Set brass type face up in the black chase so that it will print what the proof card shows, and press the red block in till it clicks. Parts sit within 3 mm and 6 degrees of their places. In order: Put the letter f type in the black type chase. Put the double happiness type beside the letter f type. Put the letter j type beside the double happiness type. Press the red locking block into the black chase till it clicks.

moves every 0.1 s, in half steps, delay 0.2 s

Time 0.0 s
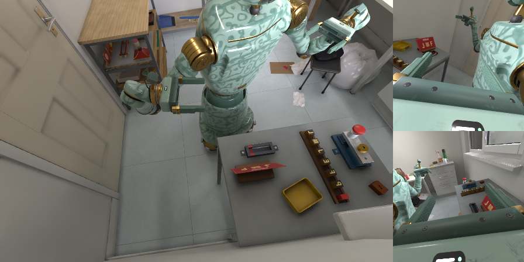C559 R497610348600508499500494400110e430666387 L609624419416507447446495584110e639681484

hold
B500497496
B500488487
B500477475
R493502497 B499466463
B498458453
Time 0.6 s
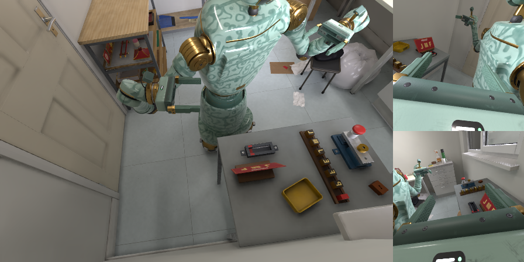C559 R484610347600508494494494400110e423666388 L600624411413507451451495587110e635681477

B497451446
B497447441
B497445439
L500498502 B497446440
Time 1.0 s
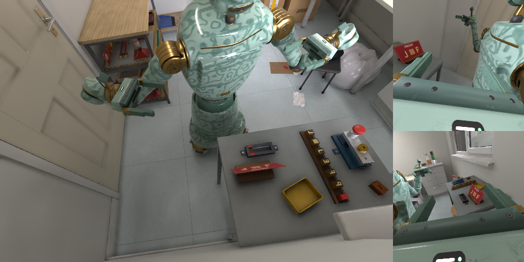C559 R449610346598508479480494402110e392666397 L574624393407507465464495593110e616681450

B498449443
B498454449
B498462458
B499472469
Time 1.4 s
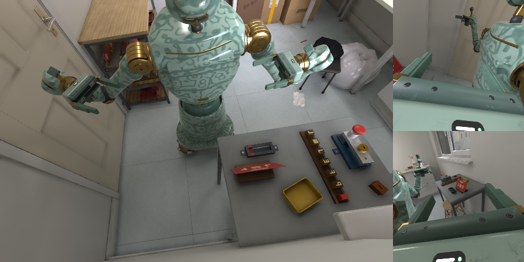C559 R408610352593507463463494407110e361666412 L539624376402507481481495598110e591681425

B500483481
hold
hold
hold
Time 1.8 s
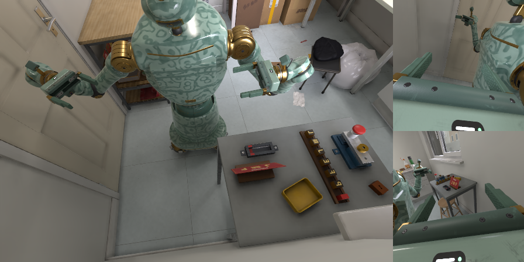C559 R394610356590507457457494410110e350666419 L526624372401507488487495599110e581681418

hold
hold
hold
L502500500500498500497
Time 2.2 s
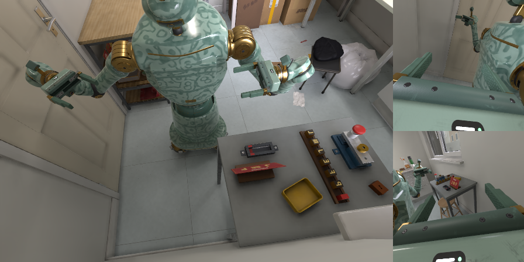C559 R394610356590507457457494410110e351666419 L526624372401507488487495599110e581681418

L508502494500492498500
L517508483502482494492
L532514466503470488500
L548522452503458486487
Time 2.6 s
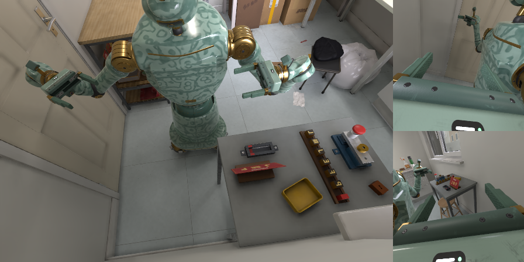C559 R394610356590508457457494410110e351666419 L529625369403511478477494597099e581681420

L563530441505454484500
L575536432507452484487
L583540428507452486500
L585544428509452486486
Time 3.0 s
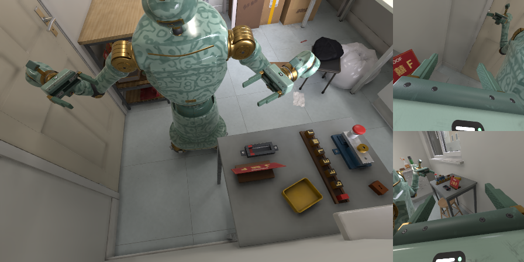C559 R394610356590507457457494410110e351666419 L543632356418523447445495583073e585678427

L585544430509452486500e507492514
L585546432511452487491e504494508
L585546432513452487500e508492504
L585546432513452487500
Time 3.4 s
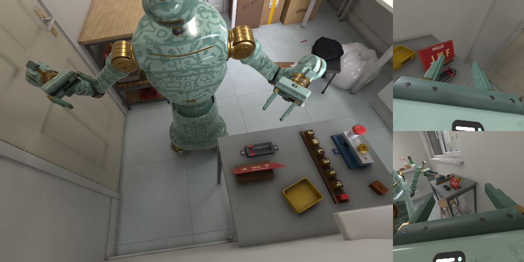C559 R394610356590507457457494410110e351666419 L560641342440534427422496562050e587676431

L585546432513452489500
L587546432514452491500
L587544432516452493500
L585544432516452495500
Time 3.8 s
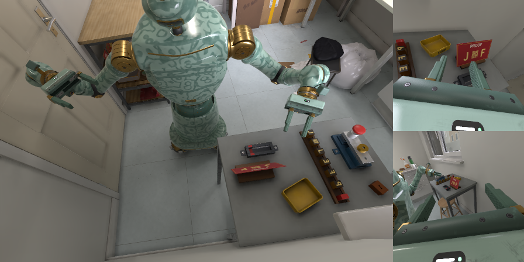C559 R394610356590508457457494410110e351666419 L579651327472546416405498530050e590673429

L585542430516452495500
L581540432516456495500
L571534438512466497500e520472451
L559528447508478500500e522466463
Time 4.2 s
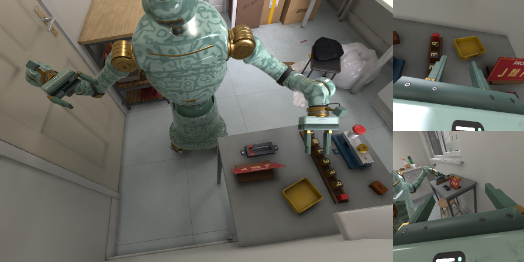C559 R394610356590508457457494410110e351666419 L598661312503557418400499496050e595668419

L548522456504488500500e521468473
L534516464e511482477
L523510477
L513504485
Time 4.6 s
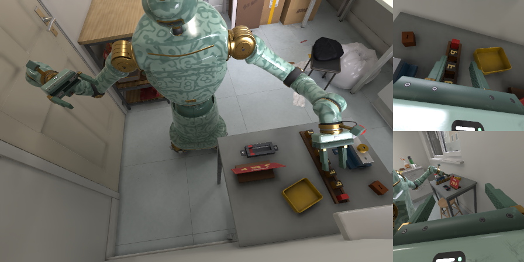C559 R394610356590508457457494410110e351666419 L609666302512560421401500485050e598662412

L506500494
hold
L498500500
hold
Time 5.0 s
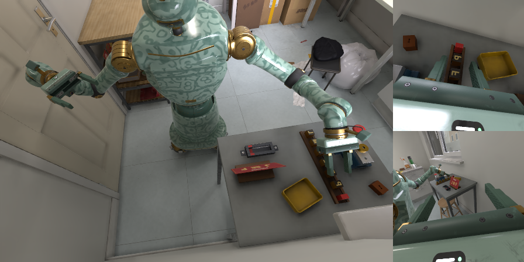C559 R394610356590508457457494410110e351666419 L611667300512560421401500485050e598661410

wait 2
L502508500500500500492
L502520500
L502532500
L502536500
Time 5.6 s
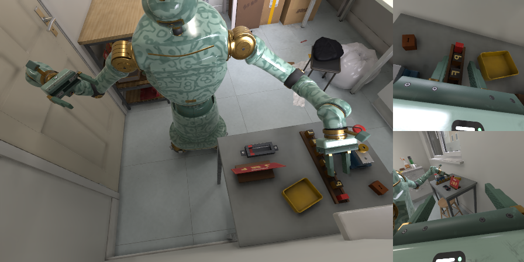C559 R394610356590508457457494410110e351666419 L611669300512560421401500485042e598662410

L500528500
L498518500
hold
L500502502
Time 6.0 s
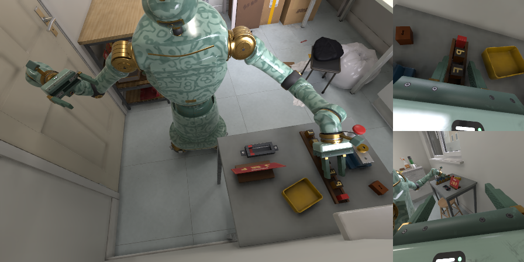C559 R394610356590508457457494410110e351666419 L611675299512560421401500485042e596665411

L500500502500500500471
hold
L500498500
hold
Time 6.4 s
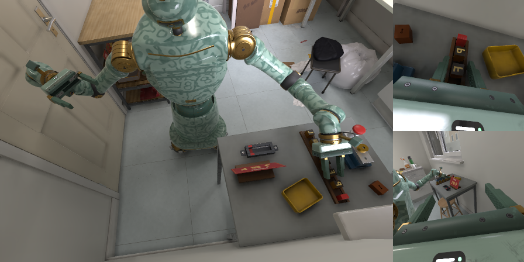C559 R394610356590508457457494410110e351666419 L611676299512560421401500485023e595666411

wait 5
L500496502
hold
hold
hold
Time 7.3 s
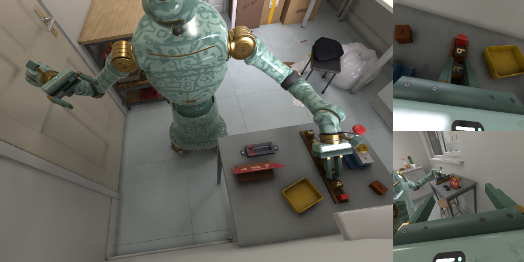C559 R394610356590508457457494410110e351666419 L611675299512560421401500485023e596665411

L500480500
L496460502500504500500
L482444509500518500500
L465440518500532500500
L441456529498548500500e517476521
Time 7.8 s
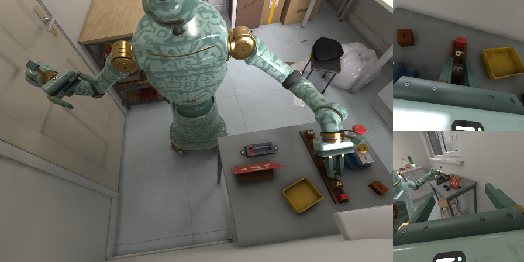C559 R394610356590508457457494410110e351666419 L610670300509560420401500488023e599661411

L420476540500562500500e509488524
L410490546500566500500
L408498551500568500500
L406500553500568502500
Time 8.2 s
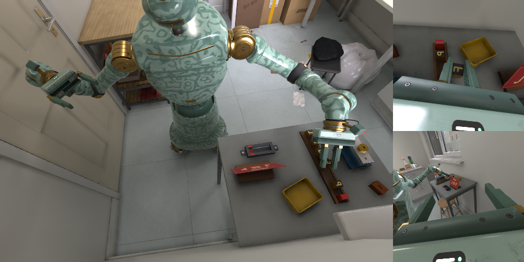C559 R394610356590508457457494410110e351666419 L596662306479560423404500526023e601657416

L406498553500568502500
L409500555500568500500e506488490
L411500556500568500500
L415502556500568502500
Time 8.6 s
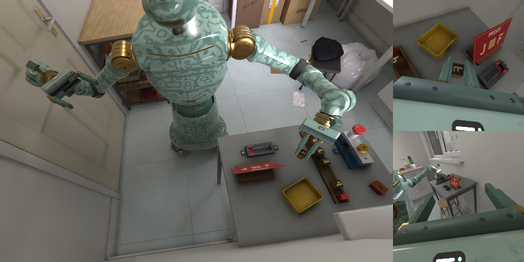C559 R394610356590508457457494410110e351666419 L573662319441560446433500574023e603654417

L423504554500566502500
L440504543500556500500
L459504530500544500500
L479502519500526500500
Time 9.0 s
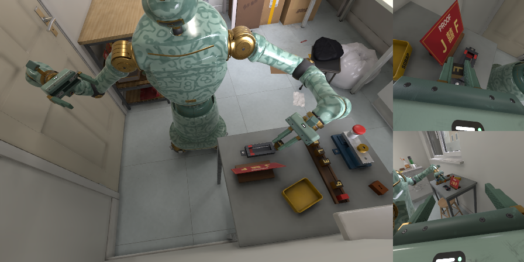C559 R394610356590508457457494410110e351666419 L558663329423560476470500595023e604650410

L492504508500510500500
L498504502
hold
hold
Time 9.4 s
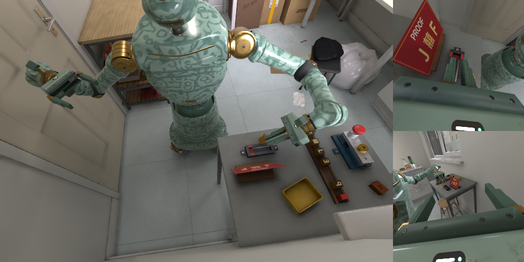C559 R394610356590508457457494410110e351666419 L554664332421560489486500599013e604649408

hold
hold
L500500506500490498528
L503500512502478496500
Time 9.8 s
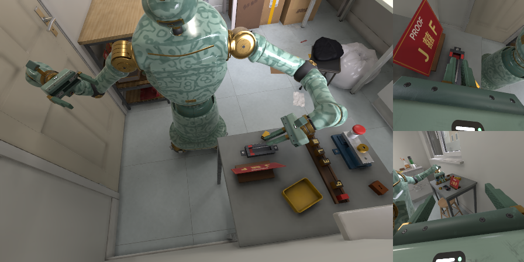C559 R394610356590508457457494410110e351666419 L554664332421560489486500599013e604649408

L507498522504470494500
L509500528504466494500e503506568
L510504532502464496500
L512508531502464498500
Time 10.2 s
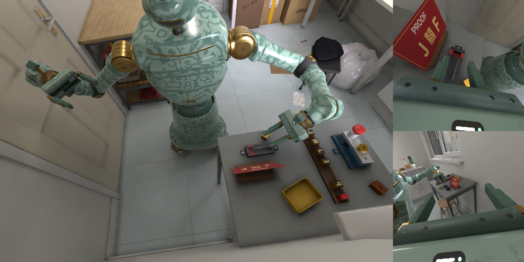C559 R394610356590507457457494410110e351666419 L555664336427563474466499594041e606649419

L514512531502462498500
L514514531500462498500
L513516529500462500500
L511518525500464500500
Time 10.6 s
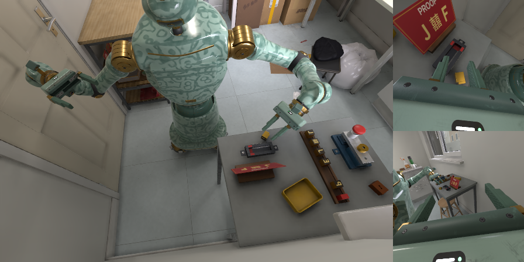C559 R394610356590507457457494410110e351666419 L558667343439565455440500580041e600657435

L507516520498472500500
L505510512498482500500
hold
hold
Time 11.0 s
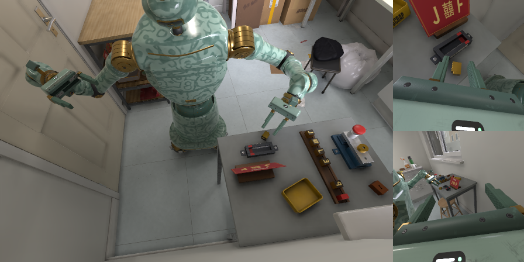C559 R394610356590507457457494410110e351666419 L560670347450564442424500565041e593664445

hold
L498506500500500500496
L498514500
L498526500e488512505
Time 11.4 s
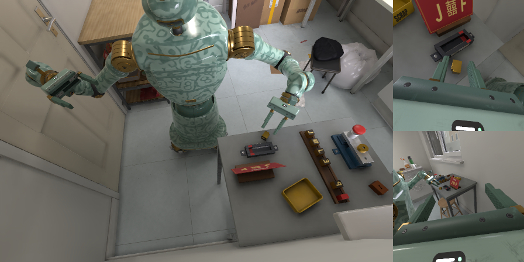C559 R394610356590508457457494410110e351666419 L560671347451564441424500565037e592664446

L498534500e484516507
L498532500
L500528502
L500520502
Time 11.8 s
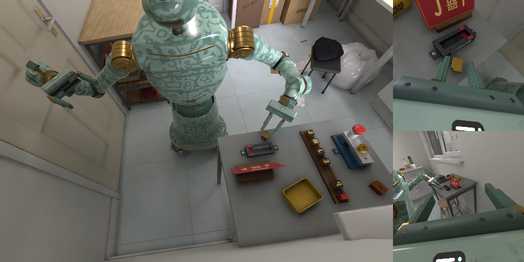C559 R394610356590508457457494410110e351666419 L559677347450564442424500565037e590667447

L500512500
L500506500
hold
hold
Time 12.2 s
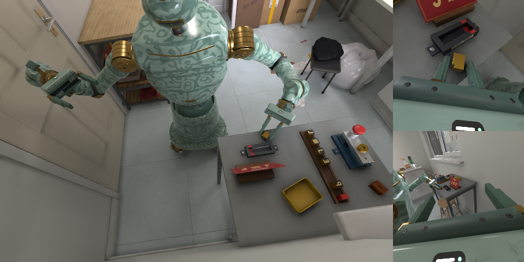C559 R394610356590508457457494410110e351666419 L559681347450564442424500565037e589668448

L500498502500500500476
hold
hold
hold
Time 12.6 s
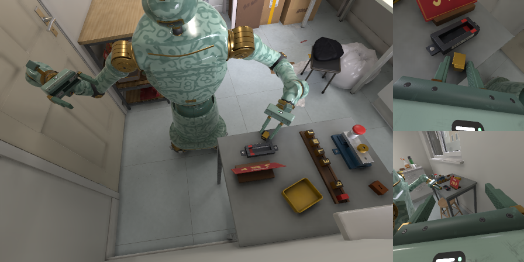C559 R394610356590508457457494410110e351666419 L559681347450564442424500565023e589668448

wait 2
L506490500
L516480501
L530468501500498500500
L540462498502492500500
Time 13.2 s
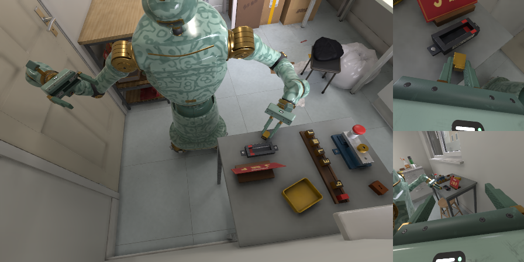C559 R394610356590508457457494410110e351666419 L562678347451564442424500565023e590667448

L548464492502482500500
L549472488502472498500
L549482486500466498500
L547492484500466500500
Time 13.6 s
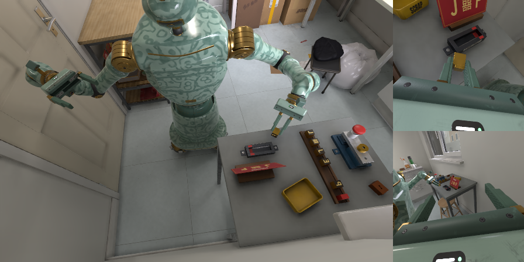C559 R394610356590508457457494410110e351666419 L571672345459565437416500554023e592664447

L543502480500466500500
L537510478498466500500
L527514483496468500500e478526497
L519516487496474500500
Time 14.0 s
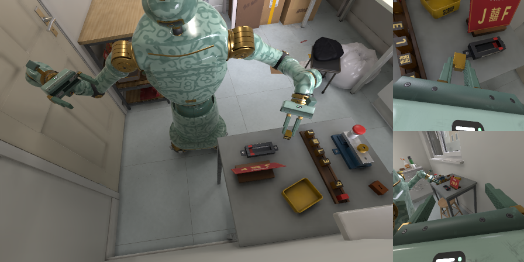C559 R394610356590508457457494410110e351666419 L581673340479565427404500528023e591666447

L510512492498484500500
L504510494
L502518498
L500526500
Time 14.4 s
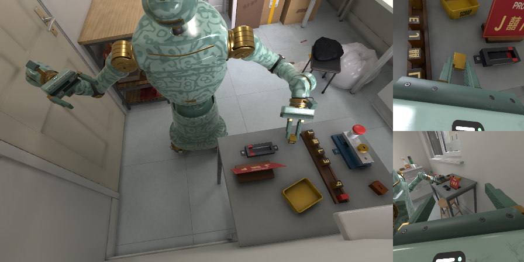C559 R394610356590508457457494410110e351666419 L583675339486564425402500518023e587670446

L498526502
L498520502
hold
L500502500
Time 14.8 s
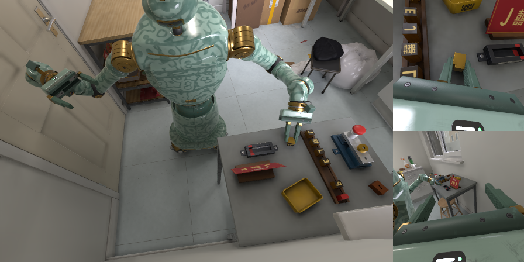C559 R394610356590508457457494410110e351666419 L583681339486564424402500518023e585672448

hold
hold
L502502500500500500521
hold
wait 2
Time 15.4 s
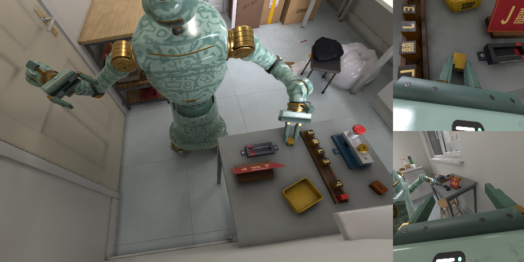C559 R394610356590508457457494410110e351666419 L584682339486564424402500518044e585672448

L500492500
L500482500
L500472502
L500462502
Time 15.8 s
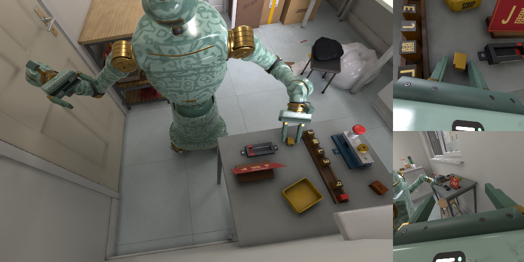C559 R394610356590508457457494410110e351666419 L584680338486564424402500518044e585671447

L500464500506500500500
L500474500518500497500
L498484498534500494500
L498492498552502491500
